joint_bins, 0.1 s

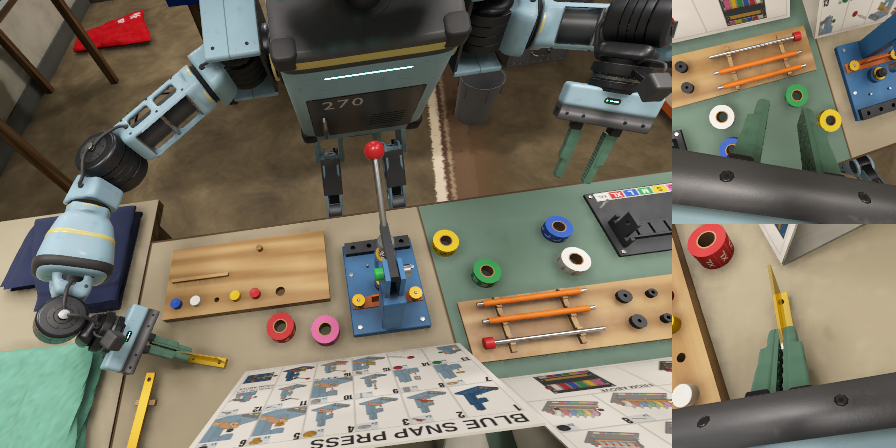R joints 91 60 -67 60 -56 76 -86, 581 -426 49, 19 69 -70, 97 -26 0, 2. L joints 114 70 -54 129 -87 89 32, 448 274 282, 46 -24 -85, -46 -89 0, 28. Torso joints 398. Base. Camera 771 -84 734, -54 -2 -84, 10 99 -9

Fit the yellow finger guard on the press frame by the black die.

130 129 128 131 128 129 131 1 128 128 128 128 128 128 128 65 128 128 128 128
